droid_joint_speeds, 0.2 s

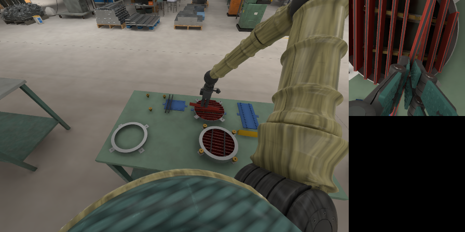R joints 134 41 -1 103 -53 -33 -36, 663 -525 102, 1 0 -100, -76 64 0, 5. Torso joints 781. Base. Camera 121 -34 776, 60 -27 -76, -41 -91 0

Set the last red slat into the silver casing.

[0.11, 0.32, -0.16, 0.02, -0.23, 0.00, -0.61, 1.00, 0.000, 0.000, 0.000, 0.00]
